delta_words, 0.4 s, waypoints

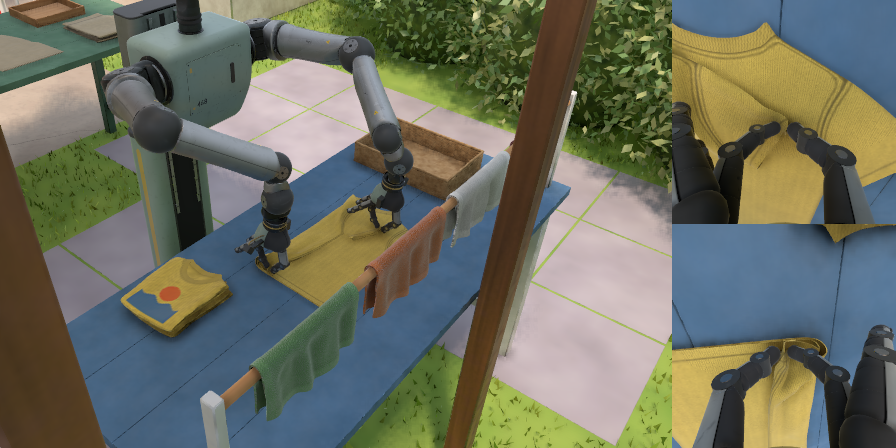R -138 1101 1246, -11 99 9, -78 -14 60, 7, tips 0 -13 145, 23 95 135, 0 12 146, -23 97 133. L 163 1101 1430, -12 99 10, 78 15 -60, 7, tips 0 13 145, 23 -100 132, 0 -12 146, -23 -98 134. Base. Camera 1908, 2 61 79, 100 -3 0

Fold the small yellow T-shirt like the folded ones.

R right 5 near 4 tipnear 1 tipright 1 open 8t500494500i500505496m500505501r500505496 L right 4 near 4 tipnear 1 tipright 1 open 9t500506500i500497498m500495501r500495495 B500500500
